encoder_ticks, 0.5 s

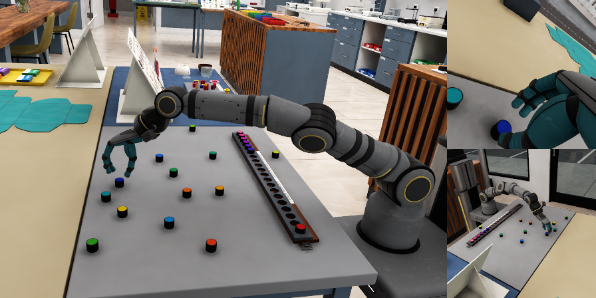R joints 4 58 -36 40 32 48 8, 697 -191 842, 11 8 -99, 84 -54 6, 30, tips 12 18 105, 20 61 105, 5 60 105. Torso joints 363. Base. Camera 700 678 1280, -26 -88 -40, -97 25 7
2095,2706,1637,2499,2414,2592,2135,30,12,18,105,20,61,105,5,60,105,363,0,0,2048

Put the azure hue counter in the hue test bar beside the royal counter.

2092,2708,1642,2521,2416,2570,2127,30,12,18,104,20,61,105,5,61,105,363,0,0,2048
